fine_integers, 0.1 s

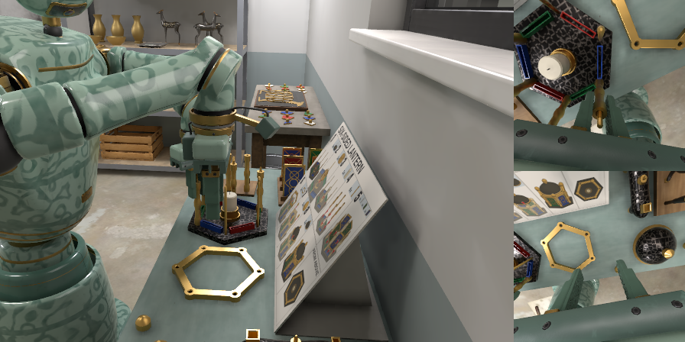R 539 -333 222, 1 0 -100, 3 -100 0, 52. L 454 -46 103, 0 0 -100, -68 -73 0, 18. Base. Camera 623 -908 516, -3 92 -38, 100 4 3
53865,-33300,22177,31409,527,151,5213,45400,-4591,10314,29196,-11569,25,1759,0,0,0

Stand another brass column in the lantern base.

53882,-33277,22151,31407,529,144,5213,45395,-4556,10117,29195,-11559,2,1148,15,1,1
